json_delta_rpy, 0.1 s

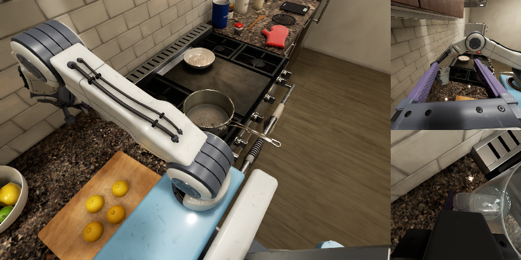R 895 -212 93, 37 -33 -87, -64 -77 2, 10. L 602 105 489, 27 -96 -8, -96 -27 11, 80. Camera 202 -59 678, 33 -47 -82, -81 -58 0

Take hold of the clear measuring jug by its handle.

{"right": {"position": {"x": -9.4, "y": -19.2, "z": 4.9}, "rotation": {"roll": 1.2, "pitch": -0.9, "yaw": 0.2}, "grip": 0.00}}
